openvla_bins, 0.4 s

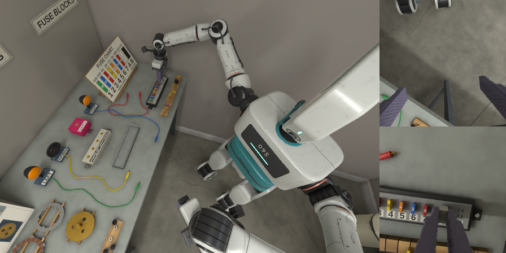R -190 -306 1101, -14 49 86, 24 -83 51, 14. L 6 313 538, -13 49 86, 51 78 -36, 128. Base. Camera 881, 13 -49 -86

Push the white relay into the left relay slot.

127 131 133 128 128 128 0 128 128 128 128 128 128 255 128 128 128
